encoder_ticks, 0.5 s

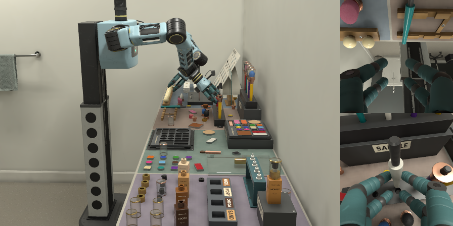R joints 102 6 -134 99 44 -62 -144, 548 -38 925, 71 -8 -70, -13 -99 -2, 12, tips 19 -14 131, 19 15 131, -19 12 131, -19 -14 131. L joints 91 36 -116 100 125 -88 145, 302 142 949, -69 -1 -72, 1 -100 0, 27, tips 19 22 130, 19 -22 131, -19 -22 131, -19 22 131. Torso joints 762. Base. Camera 450 -2092 1424, -7 96 -27, 100 7 -2
3203,2111,527,3170,2549,1338,410,12,19,-14,131,19,15,131,-19,12,131,-19,-14,131,3081,2458,727,3180,3470,1051,3695,27,19,22,130,19,-22,131,-19,-22,131,-19,22,131,762,0,0,2048

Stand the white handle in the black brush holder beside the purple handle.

3172,2103,512,3164,2522,1334,436,9,19,-13,131,19,12,130,-19,12,131,-19,-14,130,3081,2458,727,3180,3470,1051,3695,28,19,22,131,19,-23,131,-19,-22,131,-19,22,131,762,0,0,2048
